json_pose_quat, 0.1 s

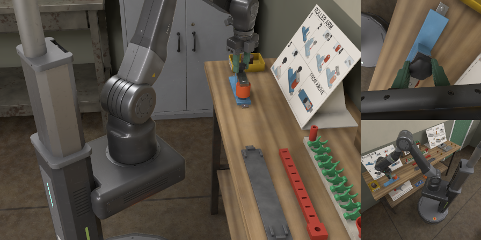R 573 88 102, 0 0 -100, 100 0 0, 36. Base. Camera -466 -988 888, 48 67 -56, 81 -59 -2
{"arm": {"position": [0.573, 0.088, 0.102], "rotation": [0.002, -0.707, -0.707, -0.001], "gripper": 0.036}, "base": [0.000, 0.000, 0.000]}

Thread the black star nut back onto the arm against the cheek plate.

{"arm": {"rotation": [0.001, -0.848, -0.530, -0.001], "gripper": 0.027}}
